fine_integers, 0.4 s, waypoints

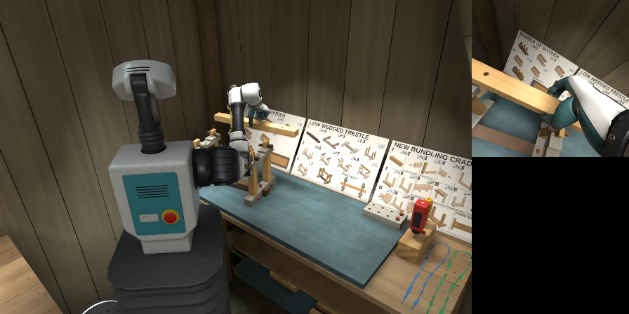R 644 -312 339, 16 21 -97, 80 -60 0, 34, tips 15 22 124, 24 71 125, 6 71 125, -10 43 56, -22 42 51. Base. Camera -856 -235 960, 88 1 -47, -2 -100 -7
64364,-31157,33861,-26881,-13463,-3555,3366,1525,2209,12428,2396,7065,12509,593,7085,12514,-979,4328,5566,-2204,4170,5092,0,0,0

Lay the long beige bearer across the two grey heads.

61406,-20473,30061,-26495,-14128,-3510,1874,1924,5886,11015,2170,5079,11924,529,5200,11802,-988,4351,5549,-2170,4170,5093,-11,-3,-3
